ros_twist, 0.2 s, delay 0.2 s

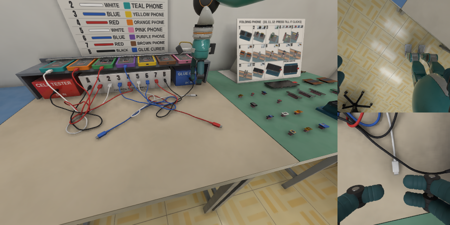R 385 -444 67, -3 -1 -100, 66 -75 -1, 22, tips 0 -20 130, 12 19 131, -12 19 131. L 346 331 491, 0 0 -100, 0 -100 0, 126, tips 0 75 145, 12 -74 147, -12 -74 147. Base. Head -46 39. Camera 168 -61 256, 54 -56 -63, -72 -70 0

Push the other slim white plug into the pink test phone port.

right_twist: {linear: {x: -0.004, y: 0.012, z: -0.127}, angular: {x: -0.07, y: 0.33, z: -1.01}}
right_gripper: {position: 0.026}
right_thumb: {thumb_x: 0.000, thumb_y: -0.010, thumb_z: 0.000}
right_index: {index_x: 0.000, index_y: 0.011, index_z: 0.001}
right_middle: {middle_x: 0.000, middle_y: 0.006, middle_z: 0.004}
left_twist: {linear: {x: 0.000, y: 0.000, z: 0.000}, angular: {x: 0.00, y: 0.00, z: 0.00}}
left_gripper: {position: 0.126}
left_thumb: {thumb_x: 0.000, thumb_y: 0.000, thumb_z: 0.000}
left_index: {index_x: 0.000, index_y: 0.000, index_z: 0.000}
left_middle: {middle_x: 0.000, middle_y: 0.000, middle_z: 0.000}
cmd_vel: {linear: {x: 0.000, y: 0.000}, angular: {z: 0.00}}
head: {pan: 0.00, tilt: 0.00}
